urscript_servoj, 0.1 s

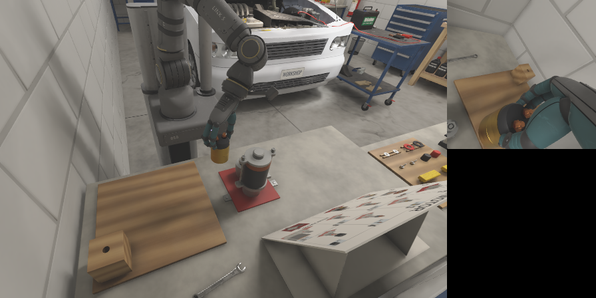R joints -8 2 17 116 -41 68 109, 419 45 1038, 1 0 -100, 39 -92 0, 41, tips 13 13 105, 18 66 105, 3 66 105. Torso joints 562. Base. Camera 799 -112 1379, -68 30 -67, 37 93 4
servoj([-0.1324, 0.0374, 0.2935, 2.0293, -0.7204, 1.1937, 1.9095])
rq_move(127)
set_thumb([0.013, 0.013, 0.105])
set_index([0.018, 0.066, 0.105])
set_middle([0.003, 0.066, 0.105])
set_torso([0.562])
set_base([0.000, 0.000, 0.0000])

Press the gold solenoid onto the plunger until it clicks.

servoj([-0.2143, 0.0808, 0.3605, 1.8738, -0.6365, 1.4540, 2.0508])
rq_move(174)
set_thumb([0.015, 0.037, 0.099])
set_index([0.017, 0.048, 0.101])
set_middle([0.003, 0.057, 0.103])
set_base([0.000, 0.000, -0.0001])
